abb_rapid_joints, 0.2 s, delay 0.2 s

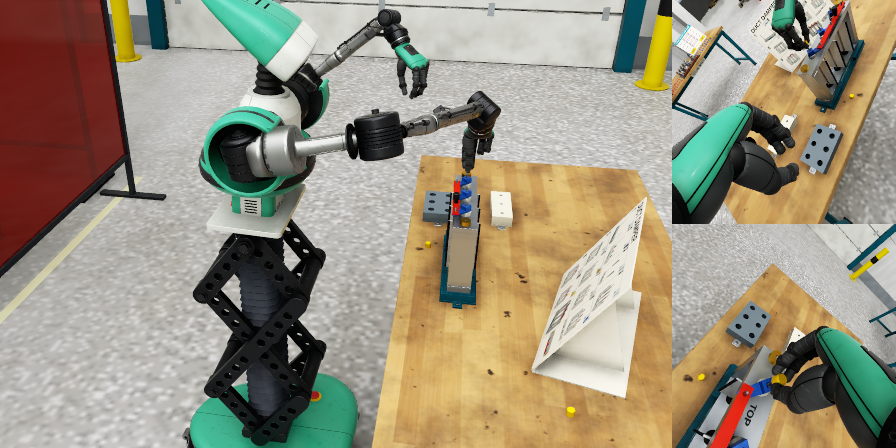R joints 106 4 -103 61 134 -58 -44, 500 141 265, -1 -1 -100, -2 100 -1, 7, tips 15 36 124, 24 57 125, 6 57 125, -10 43 56, -22 42 51. L joints 147 110 -106 115 106 -96 -21, 316 429 357, 0 -1 -100, -82 58 0, 18, tips 15 -30 124, 24 -63 125, 6 -63 125, -10 -40 66, -21 -39 59. Torso joints 345. Base. Camera 467 -1554 1012, -16 86 -49, 98 18 0
T_ROB_R: MoveAbsJ [106.3,4.2,-103.5,61.1,133.8,-58.4,-44.5], vmax, fine, tool0;
T_ROB_R: g_MoveTo 6.6;
T_ROB_R: Set_thumb [15.4,35.6,124.3];
T_ROB_R: Set_index [23.6,57.5,125.2];
T_ROB_R: Set_middle [5.7,56.9,125.0];
T_ROB_R: Set_ring [-10.2,42.8,56.0];
T_ROB_R: Set_little [-21.9,41.7,50.7];
T_ROB_L: MoveAbsJ [146.8,110.0,-106.3,115.0,105.9,-95.9,-20.9], vmax, fine, tool0;
T_ROB_L: g_MoveTo 18.1;
T_ROB_L: Set_thumb [15.0,-29.9,124.3];
T_ROB_L: Set_index [24.2,-62.8,125.3];
T_ROB_L: Set_middle [6.5,-63.1,125.4];
T_ROB_L: Set_ring [-10.0,-40.4,65.6];
T_ROB_L: Set_little [-21.1,-38.9,59.1];
Set_torso [344.6];
Set_base [0.0,0.0,0.0];

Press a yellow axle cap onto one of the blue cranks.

T_ROB_R: MoveAbsJ [105.3,5.5,-103.2,62.5,133.5,-57.1,-45.0], vmax, fine, tool0;
T_ROB_R: g_MoveTo 0.0;
T_ROB_R: Set_thumb [14.4,46.6,120.3];
T_ROB_R: Set_index [22.6,50.6,123.4];
T_ROB_R: Set_middle [5.5,50.4,122.1];
T_ROB_R: Set_ring [-10.5,42.2,55.8];
T_ROB_R: Set_little [-21.2,40.8,51.4];
T_ROB_L: MoveAbsJ [146.8,110.0,-106.3,114.9,105.9,-95.9,-20.9], vmax, fine, tool0;
T_ROB_L: g_MoveTo 17.8;
T_ROB_L: Set_thumb [14.6,-30.2,124.4];
T_ROB_L: Set_index [24.2,-62.5,125.3];
T_ROB_L: Set_ring [-10.1,-40.2,66.1];
T_ROB_L: Set_little [-20.8,-38.9,59.2];
Set_base [-0.1,-0.1,0.0];
